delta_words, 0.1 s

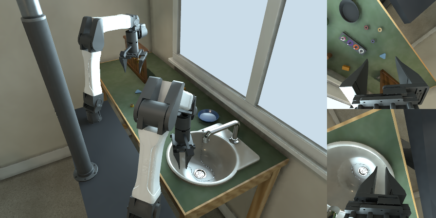R 59 674 565, -1 99 -17, -100 -2 -4, 22. L -175 537 1088, -1 100 0, -99 -1 17, 75. Camera 1538, -1 59 81, 100 2 0

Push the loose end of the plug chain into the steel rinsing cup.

R right 12 down 20 away 2 tipnear 1 ccw 8 tipleft 1
